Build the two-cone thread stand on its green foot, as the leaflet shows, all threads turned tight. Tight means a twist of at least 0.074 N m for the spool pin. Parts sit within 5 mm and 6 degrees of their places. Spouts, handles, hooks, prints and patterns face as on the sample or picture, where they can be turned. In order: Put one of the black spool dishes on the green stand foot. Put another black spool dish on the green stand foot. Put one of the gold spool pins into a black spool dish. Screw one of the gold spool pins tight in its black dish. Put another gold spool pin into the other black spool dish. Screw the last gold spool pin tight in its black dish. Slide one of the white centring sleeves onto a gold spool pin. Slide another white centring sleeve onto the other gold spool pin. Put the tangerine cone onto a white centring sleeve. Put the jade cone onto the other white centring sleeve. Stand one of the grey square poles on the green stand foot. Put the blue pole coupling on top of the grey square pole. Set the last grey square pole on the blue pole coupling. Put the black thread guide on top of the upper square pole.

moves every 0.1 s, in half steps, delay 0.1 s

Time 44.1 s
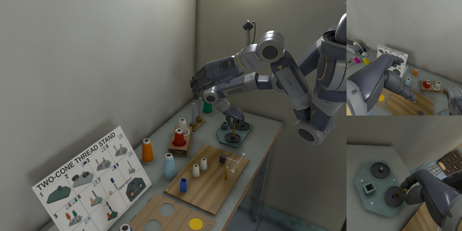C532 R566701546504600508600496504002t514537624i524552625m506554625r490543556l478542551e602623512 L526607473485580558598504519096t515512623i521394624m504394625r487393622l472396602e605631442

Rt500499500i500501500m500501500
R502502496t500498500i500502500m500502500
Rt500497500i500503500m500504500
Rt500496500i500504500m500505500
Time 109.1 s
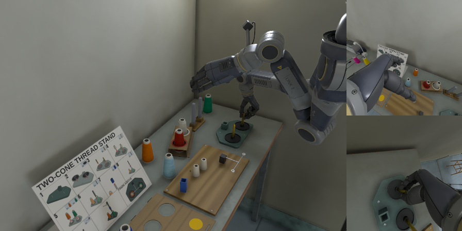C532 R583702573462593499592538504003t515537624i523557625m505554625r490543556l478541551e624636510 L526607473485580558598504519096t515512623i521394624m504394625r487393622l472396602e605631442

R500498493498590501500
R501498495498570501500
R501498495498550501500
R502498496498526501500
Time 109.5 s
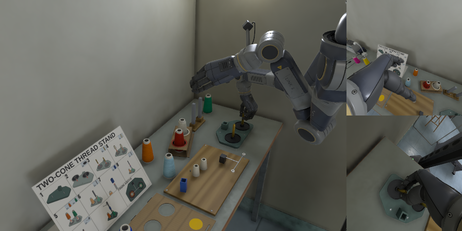C532 R583702573469593522576538446003t515537624i523557625m505554625r490543556l478541551e619634512 L526607473485580558598504519096t515512623i521394624m504394625r487393622l472396602e605631442

hold
R502498496500502500500
hold
hold
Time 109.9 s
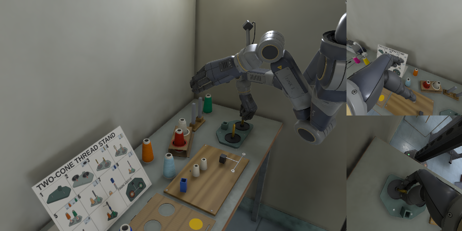C532 R583702573473593525568537437003t515537624i523557625m505554625r490543556l478541551e618633512 L526607473485580558598504519096t515512623i521394624m504394625r487393622l472396602e605631442

Rt502516494i499493497m500494497
Rt501506498i500497499m500498499
Rt500499500i500501500m500501500
Rt500498500i499502500m500502500
Rt500498500i500504500m500503500
Rt500497500i500504500m500504500
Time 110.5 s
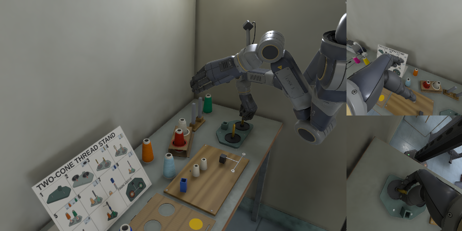C532 R583702572473593525568537437008t515534624i523558625m505555625r490543556l478541551e618633512 L526607473485580558598504519096t515512623i521394624m504394625r487393622l472396602e605631442

Rt500491500i500509500m500513500r500499502l500499503
Rt500493500i500507500m501511500r500498506
Rt500496500r500499505l501497504
Ri500501500m501501501l501499504
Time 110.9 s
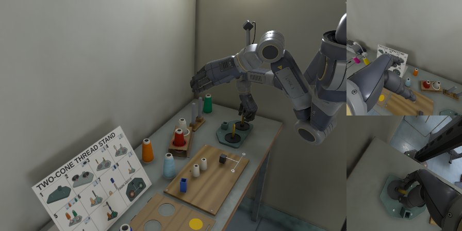C532 R583702572473593525568537437025t515526624i524567625m506567625r490541560l478540554e618633512 L526607473485580558598504519096t515512623i521394624m504394625r487393622l472396602e605631442

R502500499501496502500r500498503l501499504
R502498499501474502500r500498503l500501503
R503498501500448500500r500499503l500500502
R502498503500422500500
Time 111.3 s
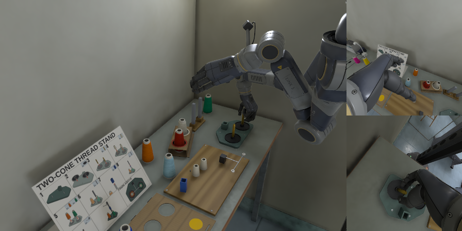C532 R583702572469593521576538447026t515526624i524567625m506567626r490539564l478539558e619634512 L526607473485580558598504519096t515512623i521394624m504394625r487393622l472396602e605631442

R503498505500402500500r500501502
R503498505500392500500
R500498504500390500500
R498498504500390500500
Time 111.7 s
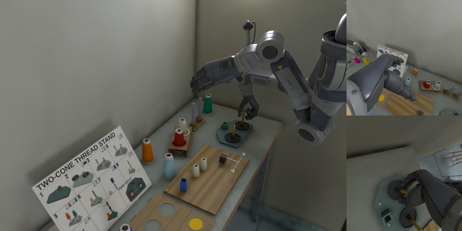C532 R583702573463593495592538512026t515526624i524567625m506567626r490540566l478539559e624636510 L526607473485580558598504519096t515512623i521394624m504394625r487393622l472396602e605631442

R498498504500390500500
R497498502500390500500
R496498500501390502500
R496498500501390502500
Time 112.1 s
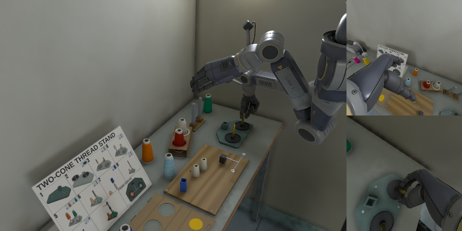C532 R583702573479593469553538576026t515526624i524567625m506567626r490540566l478539559e630639508 L526607473485580558598504519096t515512623i521394624m504394625r487393622l472396602e605631442

R495498499500390500500
R495498499500390500500
R494498497500390500500
R495498496500390500500
